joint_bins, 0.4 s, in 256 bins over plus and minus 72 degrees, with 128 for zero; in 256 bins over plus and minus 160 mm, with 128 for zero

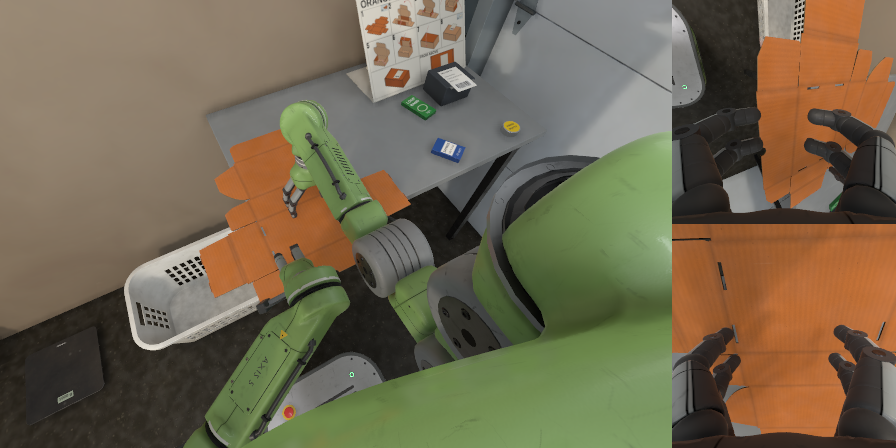R joints 0 -10 82 29 44 -126 -45, 529 -199 856, 0 0 -100, 0 100 0, 112, tips 18 -64 147, 18 64 147, -18 63 147, -18 -63 147. L joints -63 -48 81 74 10 -112 -85, 345 -68 871, 50 1 -87, 87 0 50, 46, tips 18 31 131, 18 -31 130, -18 -31 130, -18 31 130. Torso joints 685. Base. Camera 94 -33 1515, 45 -24 -86, -47 -88 0

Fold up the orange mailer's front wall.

128 130 117 130 121 139 121 228 128 128 128 128 128 128 128 128 128 128 128 128 129 133 116 122 120 144 125 93 128 128 128 128 128 128 128 128 128 128 128 128 128 128 128 128
